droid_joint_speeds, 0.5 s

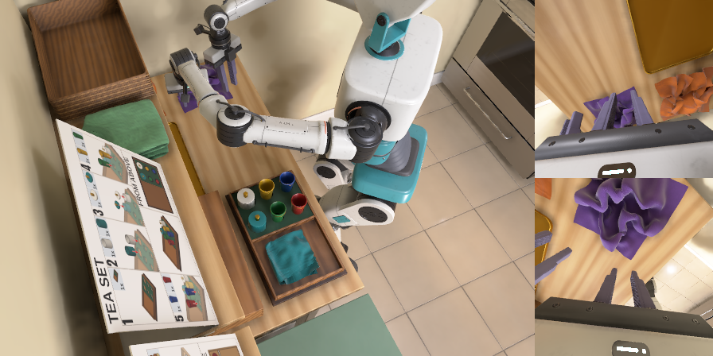R joints 96 5 -109 56 116 -81 65, 533 -25 90, -16 9 -98, -33 -94 -3, 32. L joints 93 20 -102 61 -78 68 -17, 621 95 91, 14 -20 -97, 84 55 0, 33. Torso joints 287. Base. Camera 66 888 1230, 16 -47 -87, -93 -36 3

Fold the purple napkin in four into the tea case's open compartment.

[-0.13, -0.05, -0.06, -0.32, 0.16, 0.04, 0.33, 0.75, -0.10, -0.16, -0.03, -0.22, -0.05, -0.14, 0.26, 0.75, -0.002, 0.000, 0.000, 0.000]
